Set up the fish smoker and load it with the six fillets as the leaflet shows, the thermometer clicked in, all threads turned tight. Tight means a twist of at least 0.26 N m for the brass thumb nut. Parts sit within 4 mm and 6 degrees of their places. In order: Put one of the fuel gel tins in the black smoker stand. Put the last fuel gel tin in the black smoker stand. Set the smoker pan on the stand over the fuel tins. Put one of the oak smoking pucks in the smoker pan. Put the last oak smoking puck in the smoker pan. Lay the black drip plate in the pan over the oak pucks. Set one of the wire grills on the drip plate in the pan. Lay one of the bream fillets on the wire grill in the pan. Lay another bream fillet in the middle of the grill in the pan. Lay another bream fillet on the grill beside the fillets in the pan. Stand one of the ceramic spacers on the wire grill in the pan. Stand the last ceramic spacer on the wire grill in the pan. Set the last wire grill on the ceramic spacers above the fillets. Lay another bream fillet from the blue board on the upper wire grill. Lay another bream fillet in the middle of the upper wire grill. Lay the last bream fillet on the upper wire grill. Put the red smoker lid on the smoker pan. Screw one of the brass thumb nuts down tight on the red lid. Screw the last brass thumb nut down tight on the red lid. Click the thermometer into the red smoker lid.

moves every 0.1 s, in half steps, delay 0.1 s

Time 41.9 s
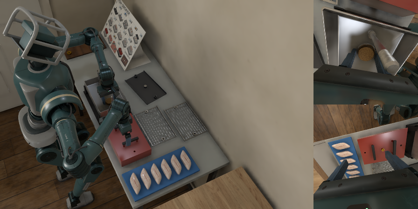C551 R472826464500600499454500589110e435780400 L445864546500600500411500454055e417803616

L497446503
L487426522500496500500
L476422543498494501505
L461440566498490501500
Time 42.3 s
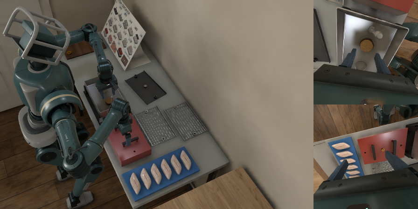C551 R472826464500600500454500589110e435780400 L443852549500600500412500453055e416799618

L450464583500488500500e434474574
L446486591500488500500
L447500592501488502500
L445512593501488502500
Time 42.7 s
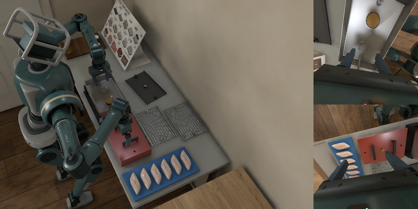C551 R472826464500600500454500589110e435781400 L432845567500600499416500445060e402793634

L445518593503488501500
L445520593503488501500
L445518593500488500500
L445518593500488500500e371498527
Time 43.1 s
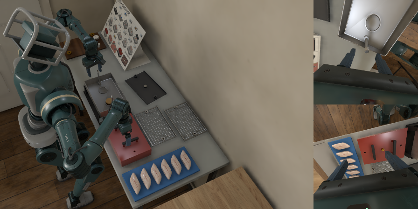C551 R472826464500600500454500589110e435781400 L420848588500600500422500438060e378795647

L443520594501486502500e373496514
L443520592503486501500e373498503
L443518592502488499500
L443518592500488500500
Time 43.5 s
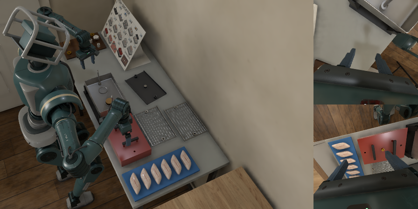C551 R472826464500600500454500589110e435780400 L408853608500600500428500430060e349795650

L443518592501488502500
L443518592501488502500
L442518590502488499500
L442518590502488499500e428492467
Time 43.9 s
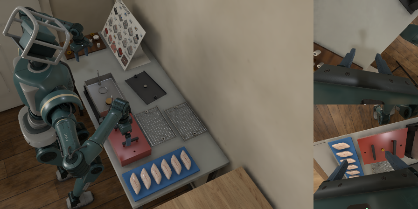C551 R472826464500600500454500589110e435780400 L395857628500600499435499424060e324793645

L442518590501488502500e441496469
L442518590501486502500e452498473
L442516590500486500500
L441518588500488500500
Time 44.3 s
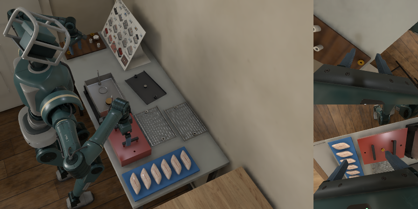C551 R472826464500600500454500589110e435781400 L383861648500600500443499418060e311791637

L441518588502488499500
L444518589502488499500
L443520588501488502500
L445522582501488502500
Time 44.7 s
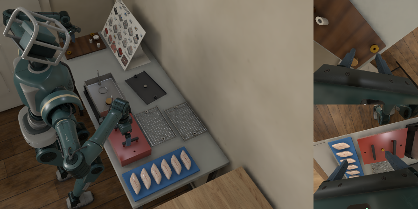C551 R472826464500600500454500589110e435781400 L370865668500600499451500413060e306790634

L453522575502490499500e504506505
L465522556502492499500e507510506
L478520534
L490512514501498502500
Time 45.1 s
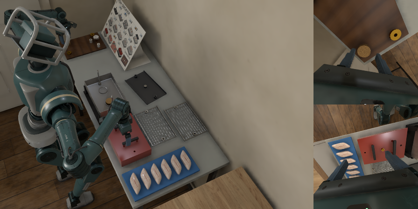C551 R472826464500600500454500589110e435781400 L361870682500600500457500410060e307791635

hold
L500500500
hold
L500502500
L502512499
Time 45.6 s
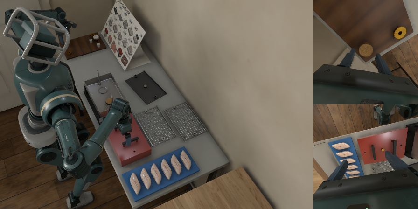C551 R472826464500600499454500589110e435781400 L360871683500600500457500409060e308791635

L502522499
L501524502
L501520502
L500512500
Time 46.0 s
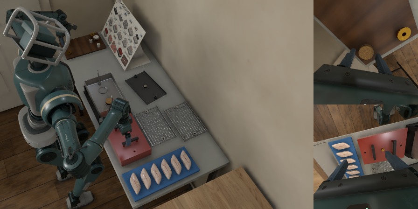C551 R472826464500600500454500589110e435781400 L360875683500600500458500409060e309791636

hold
hold
L502500499500500500480
hold
hold
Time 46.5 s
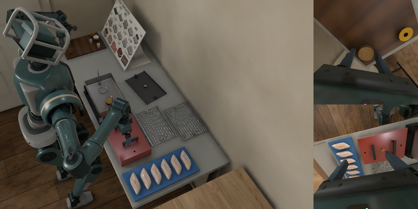C551 R472826464500600500454500589110e435781400 L360876683500600500458500409060e309791637

hold
hold
hold
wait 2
L509484484499502498500
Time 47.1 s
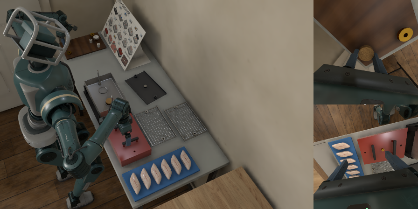C551 R472826464500600500454500589110e435781400 L360876683499600500458500409042e310791637

L523470464499506498500
L537460444500510500500
L547456427501512502500
L553456418500514500500
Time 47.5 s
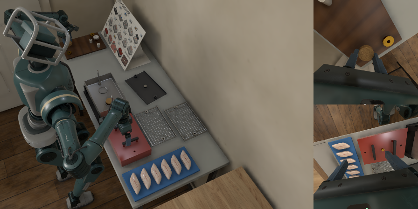C551 R472826464500600499455500589110e435781400 L366869674500600500452500412042e307790635

L555460418500514500500
L556460415500514500500
L556460415497514499500e511510511
L556460415497514499500
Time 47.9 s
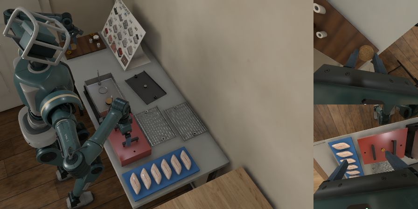C551 R472826464500600499454500589110e435781400 L378860655500600501443500418042e307790635

L556462415500514500500
L554462416500514500500
L556460415498512501500
L556460415498512501500
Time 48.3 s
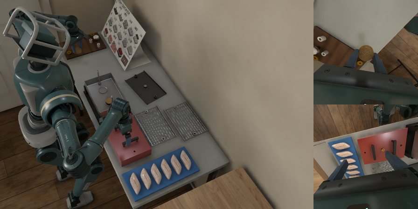C551 R472826464500600499454500589110e435781400 L390851636500600501435500424042e313791639

L556462415497514499500
L556462415497514499500
L556460415498514501500
Re500500500 L555460413500514500500e612490524
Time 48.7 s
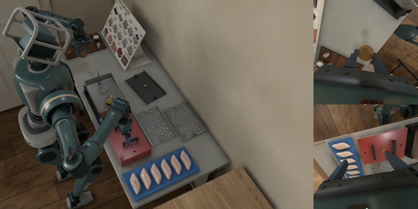C551 R472826464500600499454500589110e435781400 L402842618500600500427500431042e330793647

L555460413499514498500e614484515
L556460415498514501500e623478503
L556462415498514501500
L555462413497514499500
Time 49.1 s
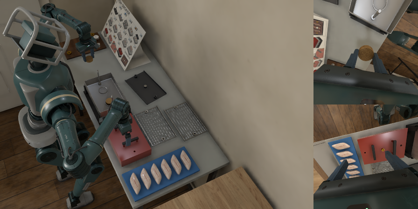C551 R472826464500600499454501589110e435781400 L414834599499600500420500439042e357790650

L555466413497514499500
L555482413500516500500
L555504413500514500500
L547540425500512500500
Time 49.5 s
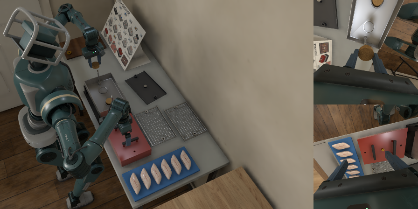C551 R472826464500600499454500589110e435781400 L426828580499600500414500449042e384785644

L537572444499510498500e560530467
L522588468e532540482
Re500500500 L510590486e512546493
L503574497498502501500e500542500
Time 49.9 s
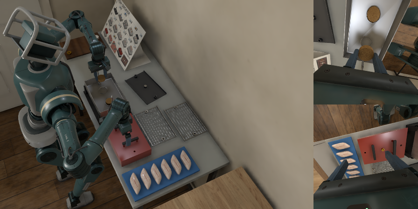C551 R472826464500600499454500589110e435781400 L433844569500600500411500453042e398790636

L500550500e499526498
L498526501
L500508500
hold
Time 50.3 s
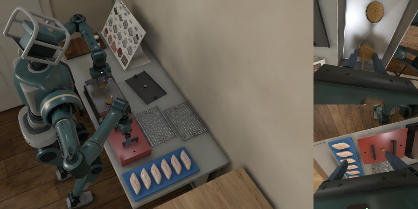C551 R472826464500600499454500589110e435781400 L433853569499600500411499454042e399796636

hold
L500514500
L498530501502500499500
L498538501
L500540500
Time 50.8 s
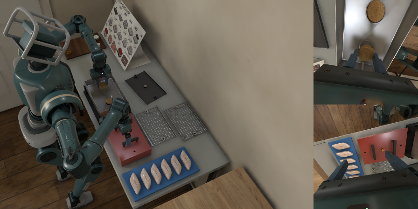C551 R472826464500600500454500589110e435781400 L433856569499600500411499454042e399798636

L500532500
L498524501
L500514500
L500506500500500500513
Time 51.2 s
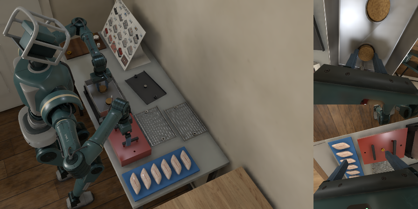C551 R472826464500600500454500589110e435781400 L433863569499600500411500454042e399802636

hold
hold
hold
hold
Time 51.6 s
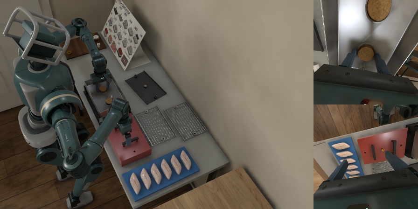C551 R472826464500600500454500589110e435781400 L433864569499600500411500454055e398803636

hold
L503478501
L508454504500498500477
L531440510
L558440517500496500500
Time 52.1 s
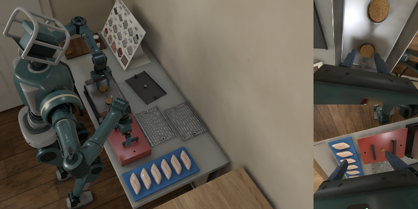C551 R472826464500600500454500589110e435781400 L434858570499600500411500454050e399800636

L578456526500494500500
L590478530500492500500
L595496531500492500500e530492476
L595504531499494498500e531492474
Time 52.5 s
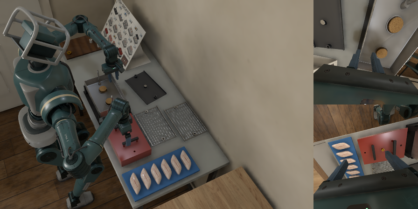C551 R472826464500600499454500589110e435781400 L452850575499600500414499449032e403795633

L595510533499494498500
L595514533501492497500
L595522531502492499500
L594528529502494499500
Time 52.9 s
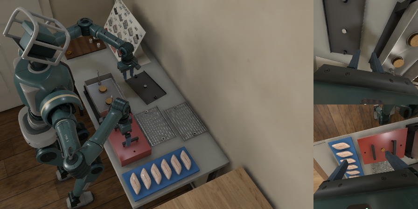C551 R472826464500600499454500589110e435781400 L473852582500600500417500445032e410795626

L588540529501494497500
L579552528501494497500
L559566521499496498500
L539574513502496499500
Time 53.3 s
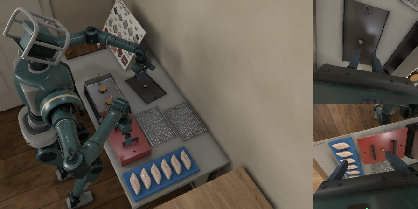C551 R472826464500600499454500589110e435781400 L492861588500600500419499441032e420800613

L520564508502498499500
L507546502
L503524501
hold
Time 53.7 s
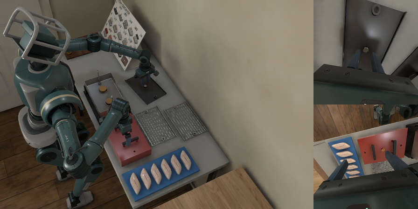C551 R472826464500600499454500589110e435781400 L496873589500600500420499440032e423806605

hold
hold
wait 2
L501514497
L501528497
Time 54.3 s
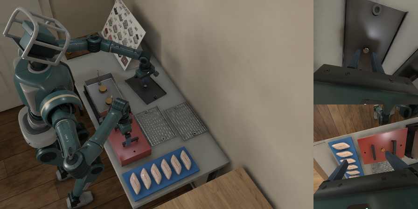C551 R472826464500600500454500589110e435781400 L496873589500600500420500440032e423807605

L501532497e502508489
L502526499
L500514500
hold
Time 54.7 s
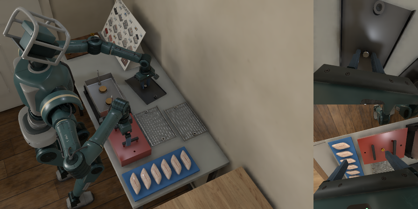C551 R472826464500600500454500589110e435781400 L496879589500600500420500440032e424809603

hold
L500500500500500500468
hold
hold
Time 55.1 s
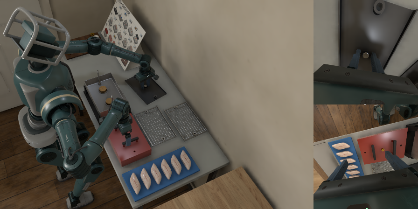C551 R472826464500600500454500589110e435781400 L496880589500600500420500440027e424809603

hold
hold
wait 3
L500474500
L497444499
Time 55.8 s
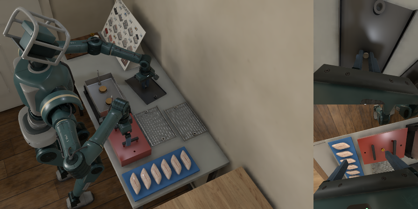C551 R472826464500600500454500589110e435781400 L496880589500600500420500440017e424809602

L491414493499502498500
L477400485
L462398478500504500500
L448408468500506500500e477450547
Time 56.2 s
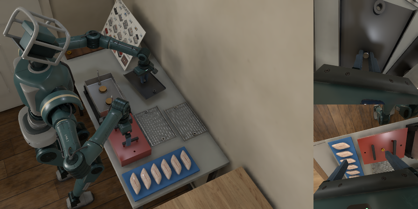C551 R472826464500600500454500589110e435781400 L493863587501600500419501441017e421802610

L435418463500506500500e473454547
L427426459499506503500e473466542
L421436455499506503500e474468533
L418442452500506500500
